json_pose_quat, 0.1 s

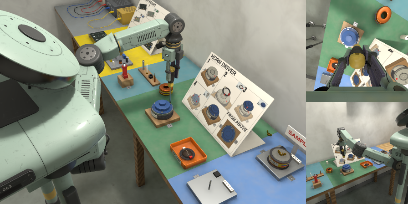R 758 170 230, 0 1 -100, 98 19 0, 31. Base. Camera -5 -594 924, 51 60 -62, 76 -65 0
{"arm": {"position": [0.758, 0.170, 0.230], "rotation": [0.002, -0.638, -0.770, -0.003], "gripper": 0.031}, "base": [0.000, 0.000, 0.000]}

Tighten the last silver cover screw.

{"arm": {"position": [0.759, 0.169, 0.228], "rotation": [0.001, -0.815, -0.579, 0.001], "gripper": 0.000}}
